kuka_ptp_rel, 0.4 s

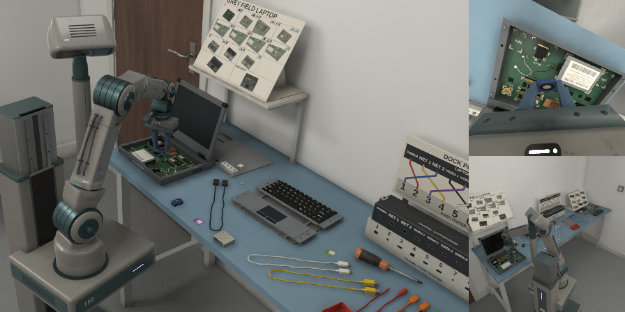R joints -81 18 27 98 -8 66 5, -46 465 84, -1 0 -100, -97 -25 1, 35. Torso joints 310. Base. Camera 1124 -801 1013, -49 73 -48, 80 59 8

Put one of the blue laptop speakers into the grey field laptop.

PTP_REL {A1 -6.01, A2 5.61, A3 8.59, A4 -5.42, A5 -5.91, A6 2.64, A7 -24.07}
GRIP(29.2)
